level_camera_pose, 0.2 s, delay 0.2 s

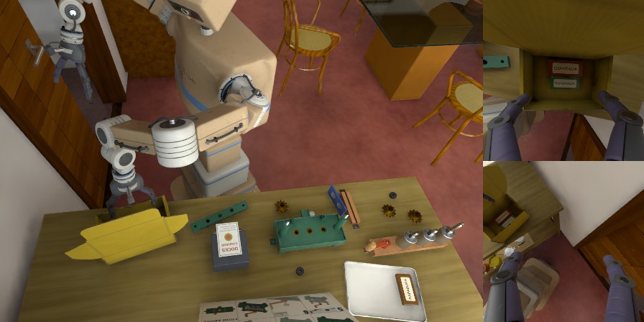R -522 685 743, -23 88 -41, -87 0 50, 126, tips 0 -74 146, 0 74 147. L -304 881 409, -3 98 -22, -89 -12 -43, 111, tips 0 64 146, 0 -63 147. Base. Camera 1047, 4 82 56, 100 -5 0
R370671436477588459413500550126t500500500i500500500 L424720352497598478411488457111t500500500i500500500 B500500500

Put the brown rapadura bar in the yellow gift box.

L434699350485594470421470446111
